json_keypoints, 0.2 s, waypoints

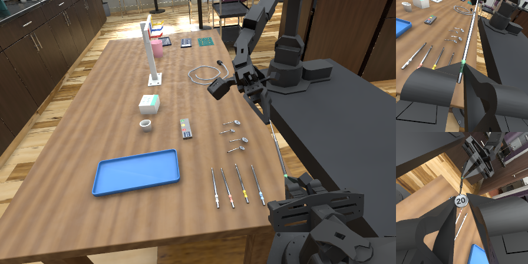R 331 -71 986, 3 87 -49, 48 42 77, 17. L 330 66 925, -5 -90 -44, -100 5 1, 5. Camera 537 320 1315, -10 -76 -64, -98 19 -7
{"right": {"points": [328.1, -175.1, 1045.1, 322.4, -78.2, 972.2, 339.9, -62.9, 1000.4]}, "left": {"points": [336.0, 174.3, 977.1, 317.2, 67.1, 925.0, 342.0, 65.8, 924.6]}}

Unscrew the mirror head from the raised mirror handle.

{"right": {"points": [329.8, -173.3, 1048.5, 331.8, -76.7, 975.6, 333.9, -61.2, 1003.1]}, "left": {"points": [337.7, 174.8, 977.4, 320.2, 67.6, 925.4, 340.6, 66.4, 925.0]}}
